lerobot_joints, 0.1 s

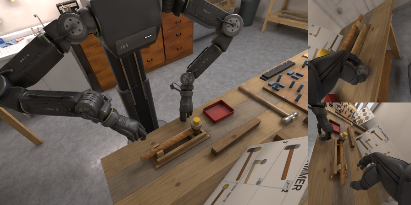R joints 22 74 -48 131 56 -45 10, 383 -211 201, 0 0 -100, 70 71 0, 44, tips 13 11 104, 20 67 105, 5 68 105, -8 34 56, -18 33 50. L joints 59 40 -124 114 -7 -43 82, 320 77 28, 0 0 -100, -70 72 0, 24, tips 13 -23 104, 20 -59 105, 5 -59 105, -8 -34 54, -18 -33 48. Torso joints 882. Base. Camera 738 -272 688, -65 31 -70, 55 82 -15
{"right_j1.pos": 22.3, "right_j2.pos": 74.2, "right_j3.pos": -48.2, "right_j4.pos": 131.2, "right_j5.pos": 56.1, "right_j6.pos": -45.0, "right_j7.pos": 10.2, "right_grip.pos": 55, "right_thumb_x.pos": 12.6, "right_thumb_y.pos": 10.7, "right_thumb_z.pos": 104.3, "right_index_x.pos": 19.8, "right_index_y.pos": 67.3, "right_index_z.pos": 105.0, "right_middle_x.pos": 4.8, "right_middle_y.pos": 68.0, "right_middle_z.pos": 105.2, "right_ring_x.pos": -8.1, "right_ring_y.pos": 33.8, "right_ring_z.pos": 55.7, "right_little_x.pos": -17.6, "right_little_y.pos": 33.2, "right_little_z.pos": 49.7, "left_j1.pos": 58.8, "left_j2.pos": 40.3, "left_j3.pos": -124.4, "left_j4.pos": 114.4, "left_j5.pos": -7.2, "left_j6.pos": -42.9, "left_j7.pos": 81.6, "left_grip.pos": 29, "left_thumb_x.pos": 13.3, "left_thumb_y.pos": -22.6, "left_thumb_z.pos": 103.8, "left_index_x.pos": 19.6, "left_index_y.pos": -58.8, "left_index_z.pos": 105.1, "left_middle_x.pos": 5.0, "left_middle_y.pos": -58.8, "left_middle_z.pos": 104.7, "left_ring_x.pos": -8.3, "left_ring_y.pos": -33.8, "left_ring_z.pos": 53.6, "left_little_x.pos": -18.1, "left_little_y.pos": -33.2, "left_little_z.pos": 48.2, "t1.pos": 882.4, "forward.pos": 0.0, "left.pos": 0.0, "turn_left.pos": 0.0}

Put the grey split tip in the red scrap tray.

{"right_j1.pos": 22.2, "right_j2.pos": 74.2, "right_j3.pos": -48.2, "right_j4.pos": 131.2, "right_j5.pos": 56.1, "right_j6.pos": -45.0, "right_j7.pos": 10.2, "right_grip.pos": 55, "right_thumb_x.pos": 12.7, "right_thumb_y.pos": 10.3, "right_thumb_z.pos": 104.2, "right_index_x.pos": 19.9, "right_index_y.pos": 66.9, "right_index_z.pos": 104.9, "right_middle_x.pos": 4.7, "right_middle_y.pos": 67.4, "right_middle_z.pos": 105.1, "right_ring_x.pos": -8.2, "right_ring_y.pos": 33.8, "right_ring_z.pos": 55.8, "right_little_x.pos": -18.2, "right_little_y.pos": 33.2, "right_little_z.pos": 49.0, "left_j1.pos": 59.7, "left_j2.pos": 40.9, "left_j3.pos": -124.4, "left_j4.pos": 115.9, "left_j5.pos": -6.2, "left_j6.pos": -43.8, "left_j7.pos": 81.2, "left_grip.pos": 11, "left_thumb_x.pos": 16.3, "left_thumb_y.pos": -54.6, "left_thumb_z.pos": 89.8, "left_index_x.pos": 17.6, "left_index_y.pos": -39.8, "left_index_z.pos": 99.1, "left_middle_x.pos": 4.0, "left_middle_y.pos": -40.8, "left_middle_z.pos": 97.8, "left_ring_x.pos": -8.3, "left_ring_y.pos": -33.8, "left_ring_z.pos": 51.6, "left_little_x.pos": -17.1, "left_little_y.pos": -34.2, "left_little_z.pos": 46.2, "t1.pos": 882.4, "forward.pos": 0.1, "left.pos": 0.0, "turn_left.pos": 0.0}
